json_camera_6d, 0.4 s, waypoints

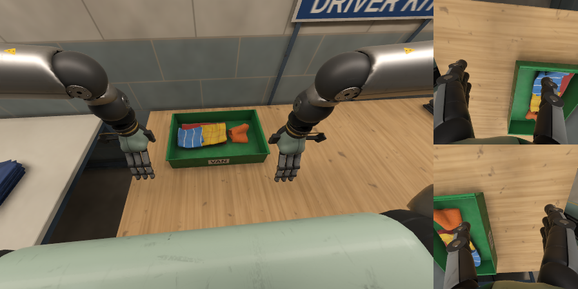R 214 47 510, 1 58 82, 7 82 -57, 126, tips 0 -76 145, 23 74 147, 0 74 147, -23 74 147. L -243 41 516, -1 57 82, -7 -82 57, 126, tips 0 76 145, 23 -74 147, 0 -74 147, -23 -74 147. Base. Head -5 55. Camera 660, 0 -57 -82
{"right": {"position": [0.214, 0.047, 0.510], "rotation": [0.997, -0.064, 0.036, 0.073, 0.815, -0.575], "gripper": 0.126, "thumb": [0.000, -0.076, 0.145], "index": [0.023, 0.074, 0.147], "middle": [0.000, 0.074, 0.147], "ring": [-0.023, 0.074, 0.147]}, "left": {"position": [-0.243, 0.041, 0.516], "rotation": [-0.997, 0.054, -0.049, -0.072, -0.819, 0.569], "gripper": 0.126, "thumb": [0.000, 0.076, 0.145], "index": [0.023, -0.074, 0.147], "middle": [0.000, -0.074, 0.147], "ring": [-0.023, -0.074, 0.147]}, "base": [0.000, 0.000, 0.000], "head": [-0.088, 0.961]}

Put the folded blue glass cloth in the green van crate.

{"done": true}
